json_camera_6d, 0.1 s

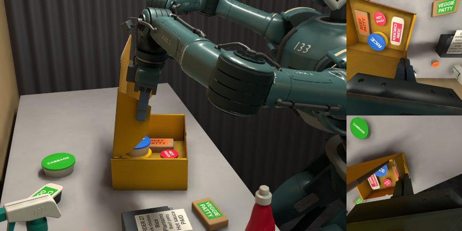R -70 -100 1172, -19 90 40, 2 -40 92, 2. L -72 -2 949, -18 90 40, -1 41 -91, 2. Base. Camera 577, 0 -92 -40
{"right": {"position": [-0.070, -0.100, 1.172], "rotation": [-0.982, -0.180, -0.062, 0.015, -0.401, 0.916], "gripper": 0.002}, "left": {"position": [-0.072, -0.002, 0.949], "rotation": [0.984, 0.168, 0.063, -0.011, 0.405, -0.914], "gripper": 0.002}, "base": [0.000, 0.000, 0.000]}

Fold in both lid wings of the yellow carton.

{"right": {"position": [-0.055, -0.088, 1.174], "rotation": [-0.941, -0.332, -0.063, 0.072, -0.381, 0.922], "gripper": 0.000}, "left": {"position": [-0.055, 0.008, 0.958], "rotation": [0.945, 0.277, 0.174, 0.042, 0.423, -0.905], "gripper": 0.000}, "base": [0.000, 0.000, 0.000]}
